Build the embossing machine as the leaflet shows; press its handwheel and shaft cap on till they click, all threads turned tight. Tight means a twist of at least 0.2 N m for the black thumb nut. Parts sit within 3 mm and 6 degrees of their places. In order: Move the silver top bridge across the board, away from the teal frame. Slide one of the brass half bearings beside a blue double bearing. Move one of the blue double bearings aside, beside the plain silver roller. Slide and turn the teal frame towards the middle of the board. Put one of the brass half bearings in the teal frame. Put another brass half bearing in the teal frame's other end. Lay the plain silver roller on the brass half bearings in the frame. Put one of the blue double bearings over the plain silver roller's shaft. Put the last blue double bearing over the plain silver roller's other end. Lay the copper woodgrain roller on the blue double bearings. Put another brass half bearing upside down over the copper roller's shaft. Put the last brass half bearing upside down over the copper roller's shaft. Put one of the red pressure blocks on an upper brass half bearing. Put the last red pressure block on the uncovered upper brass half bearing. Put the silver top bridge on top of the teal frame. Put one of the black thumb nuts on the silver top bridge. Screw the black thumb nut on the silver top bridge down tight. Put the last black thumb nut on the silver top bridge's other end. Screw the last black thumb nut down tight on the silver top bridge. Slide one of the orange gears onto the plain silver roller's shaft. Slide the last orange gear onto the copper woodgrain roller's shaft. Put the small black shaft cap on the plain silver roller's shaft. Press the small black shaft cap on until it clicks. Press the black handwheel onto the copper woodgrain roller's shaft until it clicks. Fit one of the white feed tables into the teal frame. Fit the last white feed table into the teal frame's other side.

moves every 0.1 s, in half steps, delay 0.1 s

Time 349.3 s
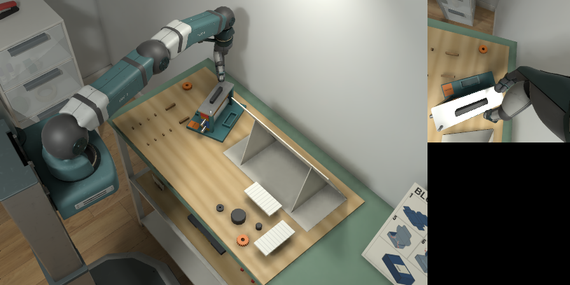C552 R503825581504580440495560580057t515509625i521580625m504582625e455746520

R499510496498506500500i500508500
R496510499498542502500i500509501m500506502
R490510500498586502500
R488510504498610502500i500510500m500506501
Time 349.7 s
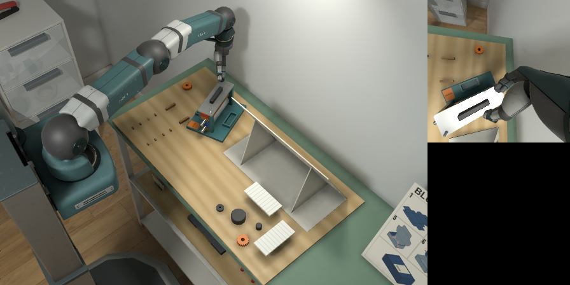C552 R502825581492580441511560579057t515509625i521580625m504582625e455746520

R489512506498614502500i500511500m500506501
R491512510498616500500m500506501
R491512510498616500500i500512499m500507501
R494512513500614500500i500513499
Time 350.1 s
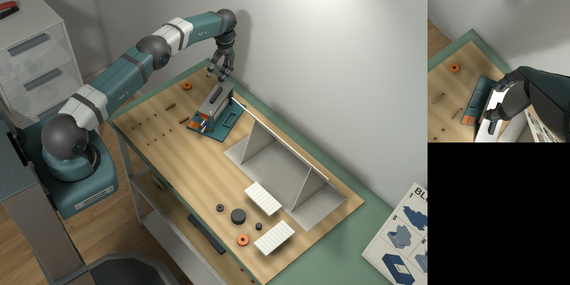C552 R498825584451580465565560547057t515509625i521581626m504583625e456741518

R498512512498612502500i500513499m501507501
R500512514498614502500i500513499m501508501
R504512513498612502500i500513499
R506512513498612502500i500514499
